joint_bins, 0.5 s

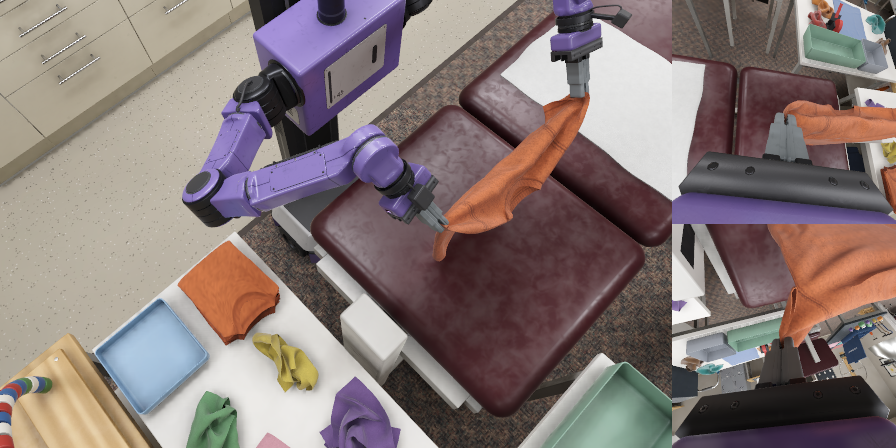R joints 112 59 101 106 -62 -92 72, 563 -204 1160, 63 26 -73, -17 97 20, 4. L joints 131 62 79 106 75 82 17, 561 229 1160, 63 -26 -73, -17 -97 20, 4. Torso joints 676. Base. Camera 730 -573 2024, -31 24 -92, 68 73 -4

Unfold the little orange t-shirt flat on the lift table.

129 120 136 116 110 138 116 16 130 121 133 116 123 115 128 15 127 128 128 128
